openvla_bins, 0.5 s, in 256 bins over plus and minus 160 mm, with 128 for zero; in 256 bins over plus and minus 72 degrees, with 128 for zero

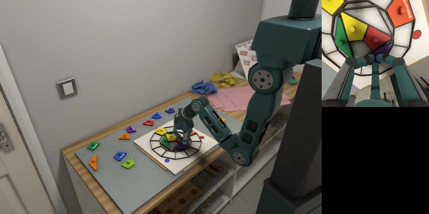R 112 166 1123, 3 83 56, 91 20 -35, 7, tips 0 -11 152, 10 6 152, -11 6 152. Base. Camera 785, -4 -86 -51

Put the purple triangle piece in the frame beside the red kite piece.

128 136 132 129 128 129 0 128 117 133 142 136 136 115 135 135 128 128 128
